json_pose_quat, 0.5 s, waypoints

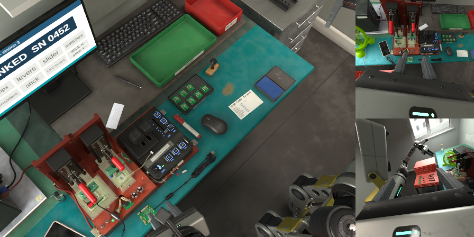R 308 -107 1373, -23 97 -10, 97 22 -14, 110. L 343 481 1212, 68 -9 -73, -22 -97 -8, 37. Camera 222 544 1997, 31 -29 -91, -69 -72 0
{"right": {"position": [0.308, -0.107, 1.373], "rotation": [0.555, -0.497, -0.548, -0.379], "gripper": 0.110}, "left": {"position": [0.343, 0.481, 1.212], "rotation": [0.004, 0.922, -0.117, 0.369], "gripper": 0.037}}

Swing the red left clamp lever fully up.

{"left": {"position": [0.480, 0.574, 1.134], "rotation": [0.000, 0.960, -0.006, 0.280]}}
